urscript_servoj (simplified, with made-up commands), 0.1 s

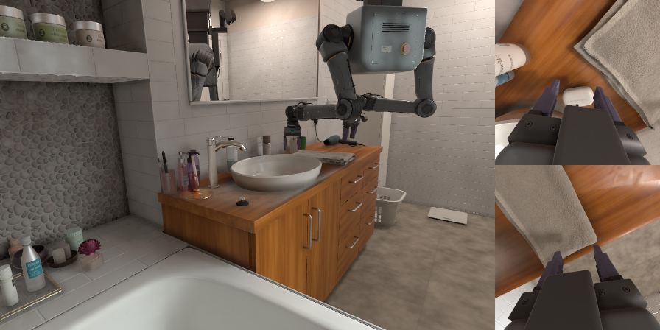R joints 0 18 -66 119 -19 -97 63, 202 24 311, 19 3 -98, 39 -92 5, 60. L joints -24 -10 20 118 4 -89 -39, 273 343 258, 5 1 -100, -21 -98 -2, 68. Torso joints 581. Base. Camera -1266 916 544, 95 -19 -23, -20 -98 -3
right: servoj([0.0044, 0.3094, -1.1586, 2.0738, -0.3254, -1.6945, 1.0958])
right: rq_move(92)
left: servoj([-0.4209, -0.1791, 0.3541, 2.0606, 0.0746, -1.5527, -0.6836])
left: rq_move(72)
set_torso([0.581])
set_base([0.000, 0.000, 0.0000])

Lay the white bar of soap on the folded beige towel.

right: servoj([0.0033, 0.3288, -1.1533, 2.0932, -0.3221, -1.6843, 1.1057])
left: servoj([-0.4244, -0.1595, 0.3180, 2.0600, 0.1981, -1.5592, -0.7991])
set_base([0.000, 0.000, -0.0002])
